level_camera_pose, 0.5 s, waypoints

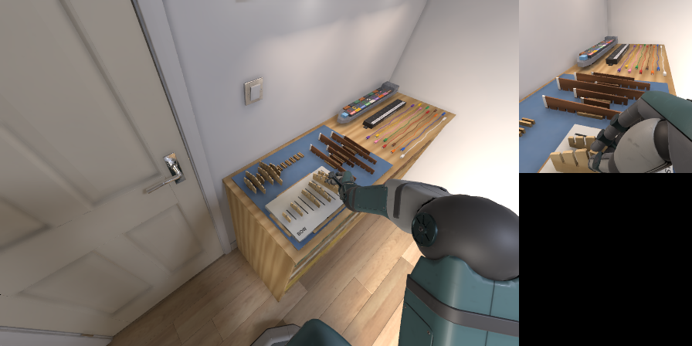R 286 638 524, -41 73 54, 79 -1 61, 0, tips 15 40 124, 21 55 125, 4 54 126. Base. Head 52 49. Camera 1562, 0 75 66, 100 0 0
R572660381459573554579499561000t500500500i500500500m500500500 B500500500 E500500

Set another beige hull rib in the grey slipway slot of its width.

R571661381460574554578497562000t500509497i500494498m500497498
